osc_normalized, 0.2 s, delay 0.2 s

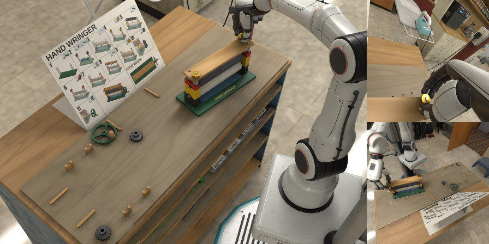R 398 -443 192, 0 1 -100, 49 -87 0, 20, tips 21 46 176, 33 87 177, 9 87 177, -14 61 79, -31 59 72. Camera 212 754 1172, 20 -59 -78, -94 -33 1

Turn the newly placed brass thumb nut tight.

[0.002, 0.002, 0.000, -0.002, -0.001, -0.339, 0.93, 0.000, 0.000, 0.000, 0.000, 0.000, 0.000, 0.000, 0.000, 0.000, 0.000, 0.000, 0.000, 0.000, 0.000, 0.000]
